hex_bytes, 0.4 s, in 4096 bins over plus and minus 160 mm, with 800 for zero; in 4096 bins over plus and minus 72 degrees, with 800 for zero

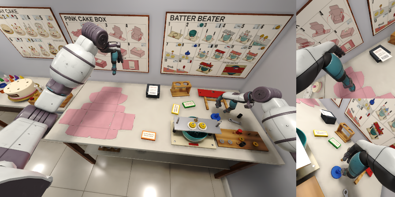R 512 622 494, 0 100 0, -43 0 90, 30, tips 22 33 153, 33 83 155, 9 83 154. L -199 401 666, 0 100 0, -12 0 -99, 119, tips 21 13 152, 30 -130 154, 6 -130 154. Base. Camera 749, 0 73 68, 100 0 0

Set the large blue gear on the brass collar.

7A580193380480981FBE4800800800800800800800800800800800800800800800000800800800800800800800800800800800800
